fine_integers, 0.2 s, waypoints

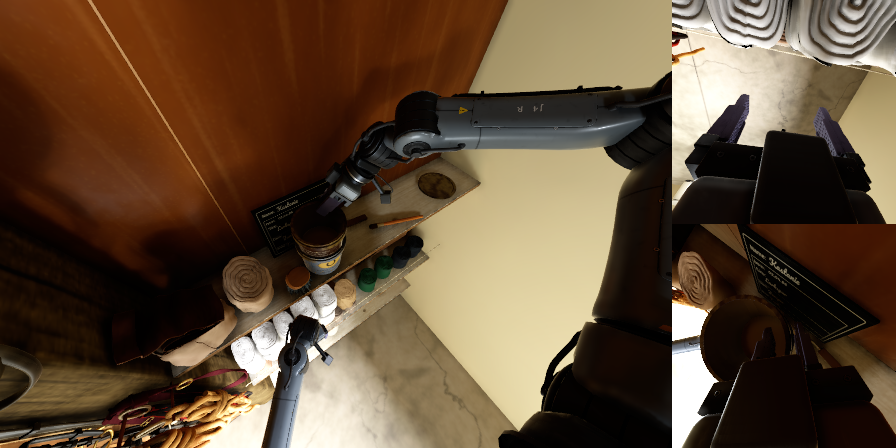R 553 -230 1448, 34 45 -82, 74 -67 -6, 30. L 389 -51 982, 0 0 -100, 0 -100 0, 94. Camera 222 -42 1868, 50 -34 -80, -56 -83 0
55310,-23032,144806,-25259,-10920,-7452,2980,38870,-5080,98192,-31412,3,-6,9400

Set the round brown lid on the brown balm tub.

55281,-23071,145205,-25292,-10867,-7462,2980,38867,-5082,98198,-31413,3,-6,9400
